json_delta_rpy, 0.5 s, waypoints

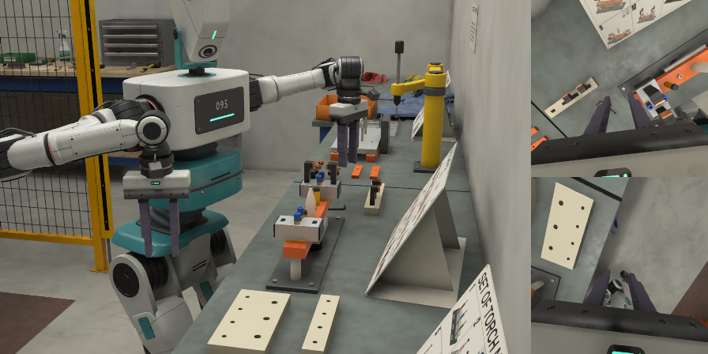R 283 -386 137, 0 0 -100, -82 -57 0, 43. L 367 286 187, 0 0 -100, -9 -100 0, 41. Base. Camera 1156 -1275 649, -54 79 -28, 83 56 -1

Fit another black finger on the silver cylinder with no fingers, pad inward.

{"right": {"position": {"x": 0.0, "y": -0.4, "z": -0.3}, "rotation": {"roll": 0.0, "pitch": 0.1, "yaw": -0.1}}, "left": {"position": {"x": 4.6, "y": 177.0, "z": -70.0}, "rotation": {"roll": -0.3, "pitch": -0.1, "yaw": 23.3}}}
